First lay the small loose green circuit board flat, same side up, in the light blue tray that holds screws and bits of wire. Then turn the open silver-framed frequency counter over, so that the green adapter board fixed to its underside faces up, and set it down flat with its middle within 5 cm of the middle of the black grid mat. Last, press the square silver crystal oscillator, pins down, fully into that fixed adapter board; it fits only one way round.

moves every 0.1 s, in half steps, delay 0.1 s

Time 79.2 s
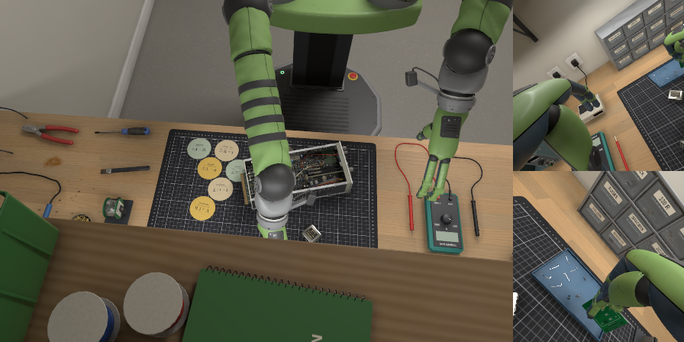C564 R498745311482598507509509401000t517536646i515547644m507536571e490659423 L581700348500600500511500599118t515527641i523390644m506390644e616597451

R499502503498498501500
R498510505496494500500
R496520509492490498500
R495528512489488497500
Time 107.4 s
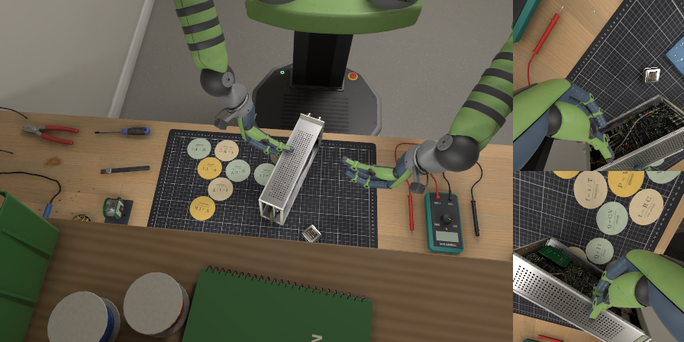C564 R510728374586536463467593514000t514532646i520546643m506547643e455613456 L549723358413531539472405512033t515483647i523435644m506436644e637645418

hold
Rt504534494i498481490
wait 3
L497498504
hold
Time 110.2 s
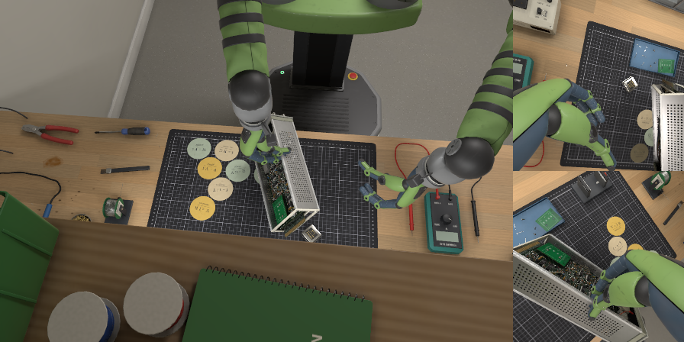C564 R507715365559578519426563475000t514535646i522548644m505548644e484612448 L554717348439554558485420558052t515493646i523426644m506425644e629645415

R489490483495456512500 L502490487483520498500
R490492485492456511500 L501490490483520498500
R491492487491456509500 L500490491485520497500
R491492487491456509500 L499492489485518497500e490512494
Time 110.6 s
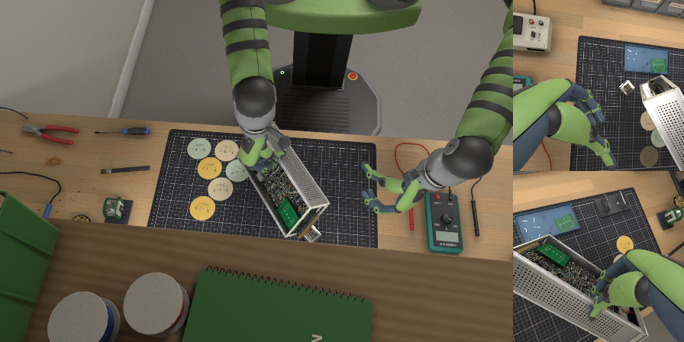C564 R504715362547583532432556453000t514535646i522548644m505548644e485614445 L555716346447561559492427568052t515493646i523426644m506425644e627645415

R490492485491456509500 L497492490484520500500
R490492485491456509500t505531495 L497494490484520500500
R490492485490456507500 L497494490483520498500
R489492488490456507500 L494494489483518498500
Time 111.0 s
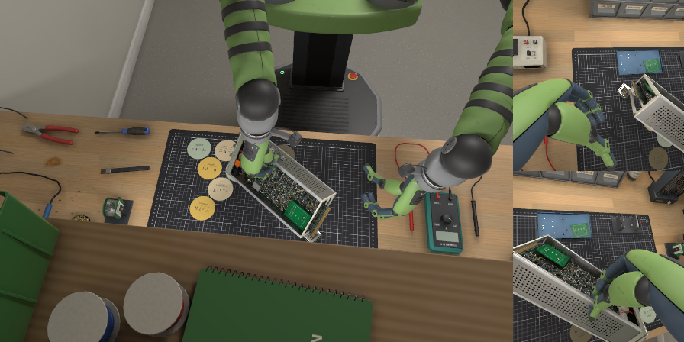C564 R501714359530587540447550431000t514535646i522548644m505548644e484615444 L555715343456568559501435576052t515493646i523426644m506425644e626646414

R489494488491456505500 L494494489483518498500
R491494487493454504500 L493496490483520498500
R491494487492454502500 L493496492483520498500
R488494486492454502500 L491498491483520498500
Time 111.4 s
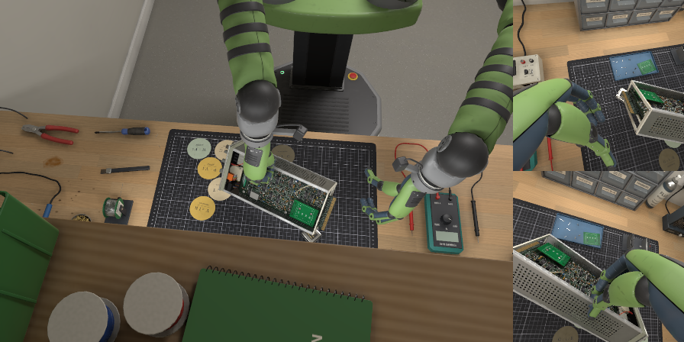C564 R499715357516589543468546417000t514535646i522548644m505548644e482617443 L554715341464575556510443582052t515493646i523426644m506425644e624646414

R489494488492456502500 L491498491484518500500
R489498488492456502500 L489500492484520500500
R489500488491456500500 L489500492483520498500
R487500489493454499500 L487502493483520498500
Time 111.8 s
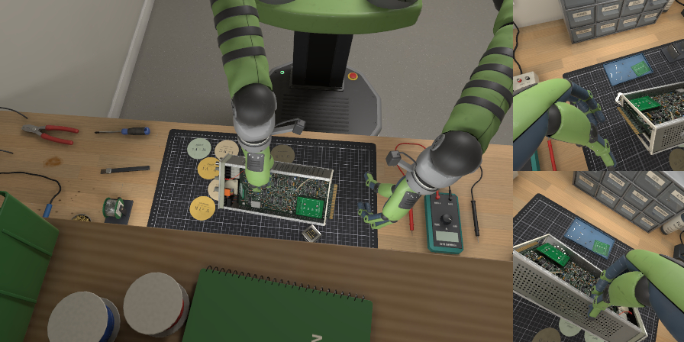C564 R496716354503591542492542410000t514535646i522548644m505548645e478619442 L553716338472580552520451585052t515493646i523426644m506425644e623646414

R487500489493454499500 L485502492483518498500
R485504485491456500500 L485504492484520500500
R482512483490458499500 L483504493483520498500
R476524481487464498500 L481506494483520498500
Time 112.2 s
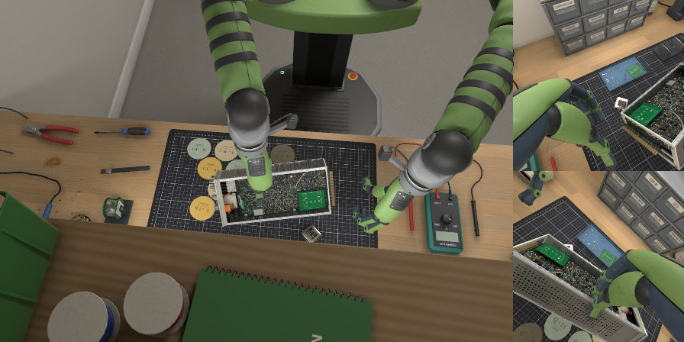C564 R493717352493592538515539409000t514535646i522548644m505548645e473622441 L551717336478585548529459587052t515493646i523426644m506425644e621647413

R473534480485474497500 L481506494483518498500
R482538487482484496500 L478508494484518500500
R490534499481494494500m500484491e470508503 L477508495484520500500
R493530517476498493500 L475512495483520498500
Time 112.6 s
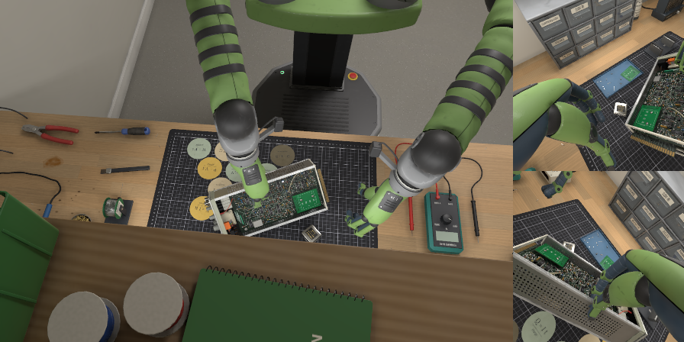C564 R489725348489595529530531410000t514534646i522548644m506548645e467625440 L547719334484590541539467586052t515493646i523426644m506425644e619648413

R489526534466500489500 L473512496483520498500
R485526547460500485500m497484490 L471514497483520498500
R485528552456500485500 L471516497483520498500
R485532552456500485500 L470516496483518498500
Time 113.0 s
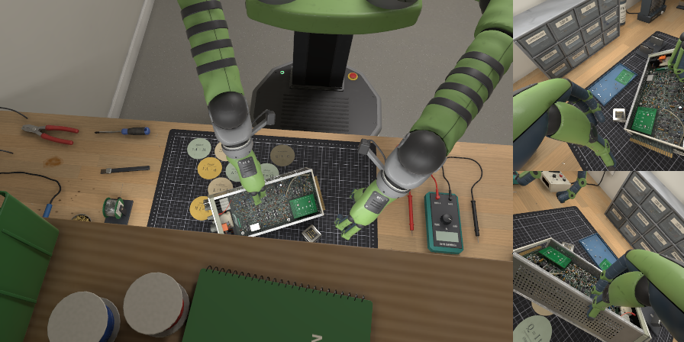C564 R487731353496600507531507405000t515534646i522547644m508547644e460618448 L542722333491594532551477583052t515493646i523426644m506425644e617649412

R486534549455500484500 L469516494484518500500
R486536546455500484500 L468518495484520500500
R488536541457500484500 L468518495484520500500
R492530532464500488500 L469518497483520498500
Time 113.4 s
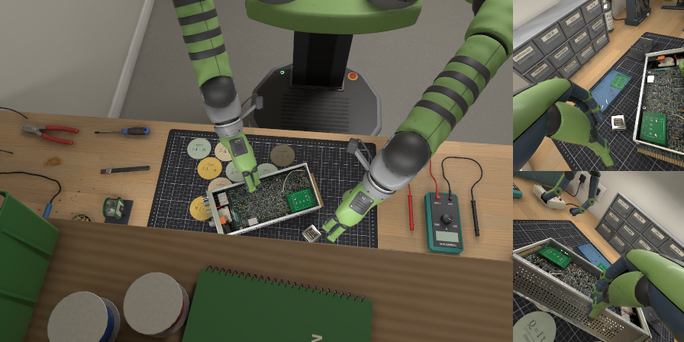C564 R485739360505598479531479407000t515533646i522547644m508547644e456616452 L536726331495597523560484578052t515493646i523426644m506425644e614652411

R495522523474500489500 L470516496483518498500
R497516515480500493500 L470520498483520498500
R498514513483498493500 L471522497483520498500e486528492
R499508510t504533494i496481490m497484490 L469526497484520500500
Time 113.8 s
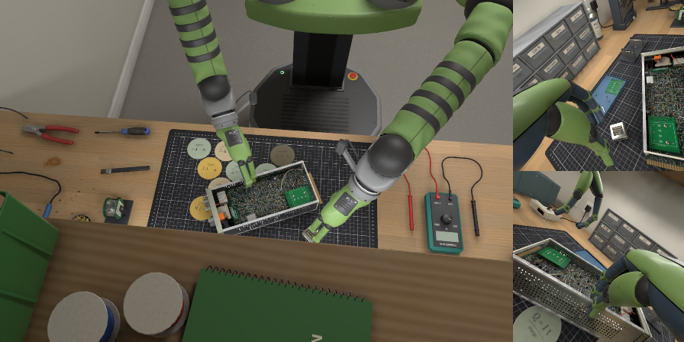C564 R484743362510594467530466411000t515533646i522547644m508547644e453619451 L532729329499599515568490572052t515493646i523426644m506425644e611654410

R501506506t503525497i497486493m497488493 L470530496484518500500
Rt501508500i500495498m499496498 L475536495486516499500
R502502504502500499500t500499500i502500500m500501500 L478536498488514500500
Rt500499500i501501500m501501500 L484540500490510499500
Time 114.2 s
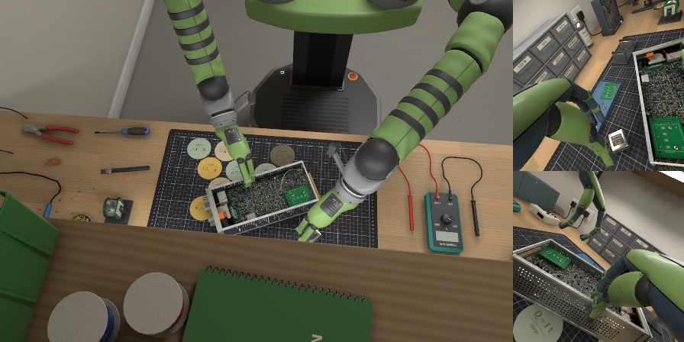C564 R484743362511593464530462412001t515532646i522548645m508548644e452620451 L526736328501600505577496564052t515493646i523426644m506425644e609659409

Rt500498500i500501499m500502499 L488538500493508499500
Rt500498500i500502499m500502499 L492536502
Rt500494501i500506500m500507500 L496530500
Rt500488501i500513500m499513500 L499526503498502501500
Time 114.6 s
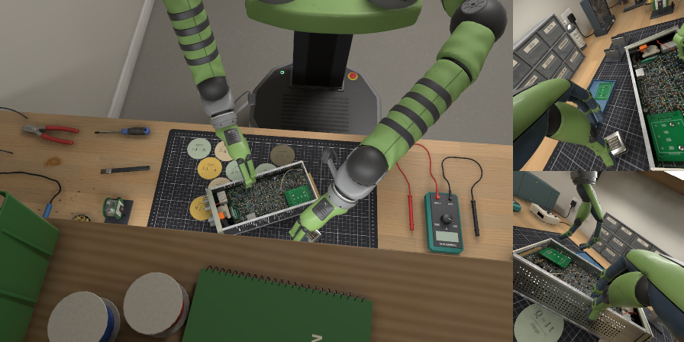C564 R484744363511593465530463412008t515529646i522552644m508552643e452621450 L524743327501600502579498562052t515493646i523426644m506425644e607663409

R501496502t500487500i500514500m499514500 L501524502
R501488502t500492500i501509500m499509500
R501474502m499503500 L501504502
R499448503
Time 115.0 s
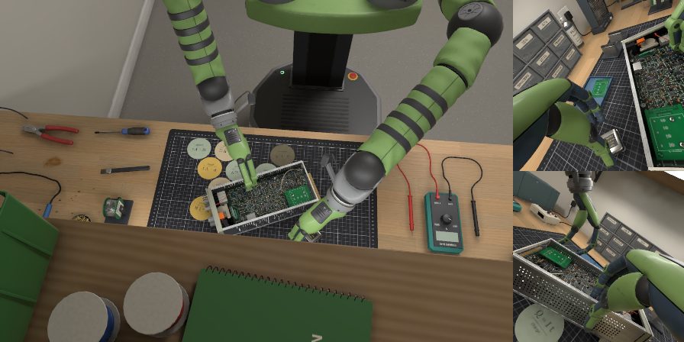C564 R484743363511593464530463412032t515517647i523565644m507565644e452619451 L524746327501600501579498561052t515493646i523426644m506425644e607665408

R494426506501502502500
R475410516505504502500
R452410528513508502500
R424420541518510504500
